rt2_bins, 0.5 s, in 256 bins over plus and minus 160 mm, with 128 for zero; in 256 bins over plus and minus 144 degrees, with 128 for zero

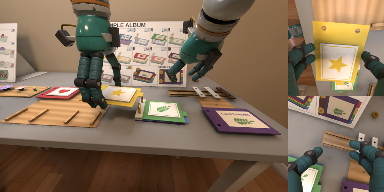R 493 -151 86, 59 -9 -80, 15 -96 22, 50, tips 0 -34 145, 12 32 147, -12 33 147. L 419 73 77, -1 0 -100, 97 -23 -1, 86, tips 0 56 145, 12 -47 147, -12 -47 147. Base. Head -3 30. Camera 198 -5 189, 87 -4 -50, -5 -100 0

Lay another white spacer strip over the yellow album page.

0 152 66 96 128 128 129 154 128 128 128 128 128 128 128 128 128 130 64 126 128 128 130 110 128 128 128 128 128 128 128 128 128 128 128 128 128 128
